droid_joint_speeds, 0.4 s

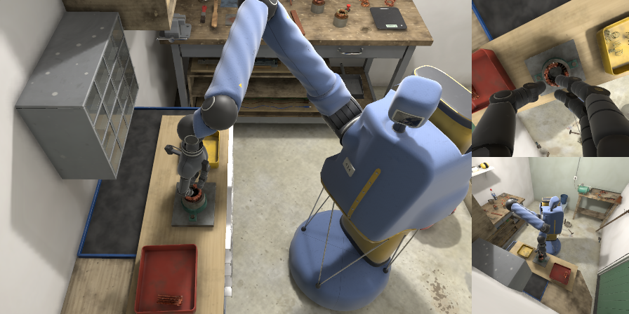R joints 148 22 -127 98 -73 46 -62, 735 -132 174, 8 -3 -100, -79 -61 -4, 16, tips 0 -20 177, 15 18 178, -15 19 178. Torso joints 461. Camera 893 500 1143, -27 -55 -79, -90 44 0

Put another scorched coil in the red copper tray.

[-0.01, 0.14, -0.01, 0.06, -0.06, 0.08, 0.05, 0.90, 0.000, 0.000, 0.000, 0.000, 0.000, 0.000, 0.000, 0.000, 0.000, 0.000]
